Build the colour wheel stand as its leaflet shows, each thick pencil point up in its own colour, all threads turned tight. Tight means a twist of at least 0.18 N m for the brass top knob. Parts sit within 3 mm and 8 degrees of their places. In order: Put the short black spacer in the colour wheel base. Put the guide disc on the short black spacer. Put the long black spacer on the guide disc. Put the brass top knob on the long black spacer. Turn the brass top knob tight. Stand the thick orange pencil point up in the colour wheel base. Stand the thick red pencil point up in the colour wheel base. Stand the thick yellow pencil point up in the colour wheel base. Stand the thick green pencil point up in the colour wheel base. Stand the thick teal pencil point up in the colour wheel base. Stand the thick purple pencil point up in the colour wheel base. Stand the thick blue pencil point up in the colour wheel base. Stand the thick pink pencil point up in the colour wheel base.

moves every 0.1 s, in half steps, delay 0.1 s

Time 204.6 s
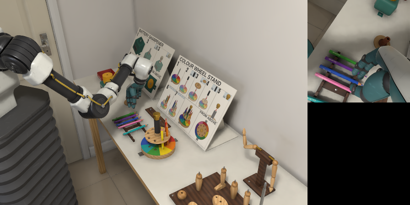C534 R464716563494593463456531584015t515532624i523562626m507561626r490540566l479539559e434673498

hold
hold
hold
hold
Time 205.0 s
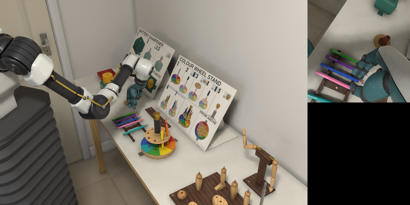C534 R465716562493593463456530585015t515532624i523562626m507561626r490540566l479539559e433673498

hold
hold
hold
R497498499
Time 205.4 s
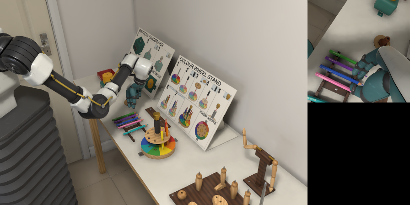C534 R464716562494593463456530585015t515532624i523562626m507561626r490540566l479539559e433673498

R489506510
R479514521
R470526534500498500500
R465534543499496498500
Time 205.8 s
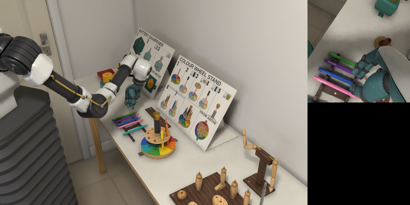C534 R462719565493593463456530584015t515532624i523562626m507561626r490540566l479539559e431673500

R462540545
R463540542
R472538529
R484532517502498499500
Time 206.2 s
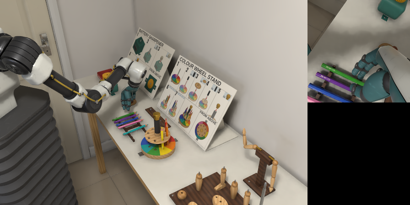C534 R455727574494593462455531584015t515532624i523562626m507561626r490540566l479539559e424673509

R493518503
hold
R497498499
hold
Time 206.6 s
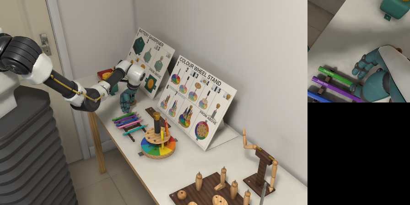C534 R454731575495593463454531583015t515532624i523562626m507561626r490540566l479539559e422673512

hold
R501504497
R502512495
R503518492
